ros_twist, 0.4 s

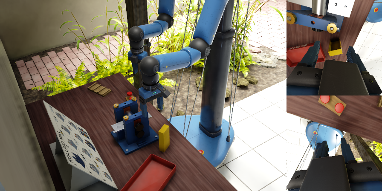R 418 -20 965, 0 0 -100, 50 -87 0, 35. L 542 334 996, 0 -1 -100, -100 -5 0, 71. Base. Camera 987 1169 1778, -35 -72 -60, -87 48 -7

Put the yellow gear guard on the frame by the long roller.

right_twist: {linear: {x: 0.000, y: 0.000, z: 0.000}, angular: {x: 0.00, y: 0.00, z: 0.00}}
right_gripper: {position: 0.035}
left_twist: {linear: {x: -0.034, y: 0.097, z: -0.029}, angular: {x: 0.01, y: 0.01, z: 0.68}}
left_gripper: {position: 0.071}
cmd_vel: {linear: {x: 0.000, y: 0.000}, angular: {z: 0.000}}
